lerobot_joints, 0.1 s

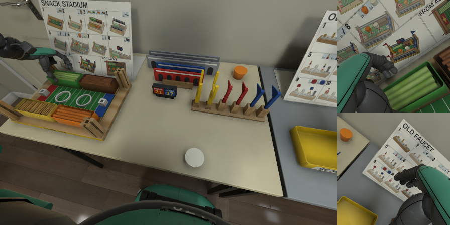R joints 110 104 -74 123 -89 79 -161, 402 -413 285, 0 0 -100, 100 2 0, 96, tips 15 -12 123, 21 106 124, 4 106 125, -13 107 122, -28 104 102. L joints 75 91 -77 81 101 -44 -14, 495 582 80, -1 -1 -100, -100 0 1, 71, tips 15 -3 125, 24 -89 126, 7 -89 126, -10 -41 59, -21 -39 53. Torso joints 223. Base. Head 13 48. Camera 139 18 461, 53 15 -83, 22 -97 -3
{"right_j1.pos": 110.3, "right_j2.pos": 103.7, "right_j3.pos": -74.2, "right_j4.pos": 122.7, "right_j5.pos": -89.2, "right_j6.pos": 79.1, "right_j7.pos": -161.0, "right_grip.pos": 100, "right_thumb_x.pos": 15.0, "right_thumb_y.pos": -12.1, "right_thumb_z.pos": 123.1, "right_index_x.pos": 21.1, "right_index_y.pos": 105.6, "right_index_z.pos": 124.2, "right_middle_x.pos": 4.0, "right_middle_y.pos": 106.3, "right_middle_z.pos": 125.3, "right_ring_x.pos": -12.5, "right_ring_y.pos": 106.7, "right_ring_z.pos": 121.6, "right_little_x.pos": -28.1, "right_little_y.pos": 104.4, "right_little_z.pos": 102.2, "left_j1.pos": 75.2, "left_j2.pos": 90.6, "left_j3.pos": -77.3, "left_j4.pos": 80.8, "left_j5.pos": 100.8, "left_j6.pos": -43.8, "left_j7.pos": -13.9, "left_grip.pos": 74, "left_thumb_x.pos": 15.3, "left_thumb_y.pos": -2.8, "left_thumb_z.pos": 124.6, "left_index_x.pos": 24.1, "left_index_y.pos": -89.3, "left_index_z.pos": 125.7, "left_middle_x.pos": 6.7, "left_middle_y.pos": -89.1, "left_middle_z.pos": 125.5, "left_ring_x.pos": -9.5, "left_ring_y.pos": -40.8, "left_ring_z.pos": 59.1, "left_little_x.pos": -21.4, "left_little_y.pos": -39.4, "left_little_z.pos": 53.3, "t1.pos": 223.1, "forward.pos": 0.0, "left.pos": 0.0, "turn_left.pos": 0.0, "pan.pos": 12.9, "tilt.pos": 47.9}

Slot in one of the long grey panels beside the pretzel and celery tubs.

{"right_j1.pos": 110.3, "right_j2.pos": 103.6, "right_j3.pos": -74.2, "right_j4.pos": 122.7, "right_j5.pos": -89.2, "right_j6.pos": 79.1, "right_j7.pos": -160.9, "right_grip.pos": 100, "right_thumb_x.pos": 14.9, "right_thumb_y.pos": -12.0, "right_thumb_z.pos": 123.1, "right_index_x.pos": 21.1, "right_index_y.pos": 105.6, "right_index_z.pos": 124.3, "right_middle_x.pos": 3.9, "right_middle_y.pos": 106.3, "right_middle_z.pos": 125.3, "right_ring_x.pos": -12.6, "right_ring_y.pos": 106.7, "right_ring_z.pos": 121.6, "right_little_x.pos": -28.2, "right_little_y.pos": 104.3, "right_little_z.pos": 102.2, "left_j1.pos": 76.1, "left_j2.pos": 91.0, "left_j3.pos": -75.9, "left_j4.pos": 81.2, "left_j5.pos": 100.2, "left_j6.pos": -46.2, "left_j7.pos": -13.4, "left_grip.pos": 78, "left_thumb_x.pos": 15.3, "left_thumb_y.pos": -2.0, "left_thumb_z.pos": 124.5, "left_index_x.pos": 24.1, "left_index_y.pos": -91.0, "left_index_z.pos": 125.6, "left_middle_x.pos": 6.7, "left_middle_y.pos": -91.0, "left_middle_z.pos": 125.4, "left_ring_x.pos": -9.5, "left_ring_y.pos": -40.4, "left_ring_z.pos": 64.2, "left_little_x.pos": -21.4, "left_little_y.pos": -39.4, "left_little_z.pos": 58.3, "t1.pos": 223.1, "forward.pos": 0.0, "left.pos": 0.0, "turn_left.pos": 0.0, "pan.pos": 12.9, "tilt.pos": 47.9}
